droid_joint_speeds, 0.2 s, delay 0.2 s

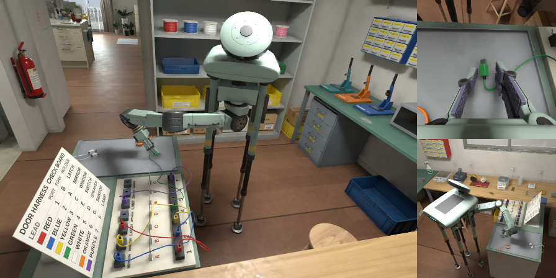R joints 45 103 110 85 58 104 130, 294 -432 39, 7 59 -81, 96 19 21, 36. Torso joints 614. Base. Camera 1381 -20 861, -84 -8 -54, -14 99 7

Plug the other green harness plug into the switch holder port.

[-0.02, 0.08, -0.06, 0.00, -0.07, 0.07, 0.00, 0.70, 0.000, 0.000, 0.000, 0.00]
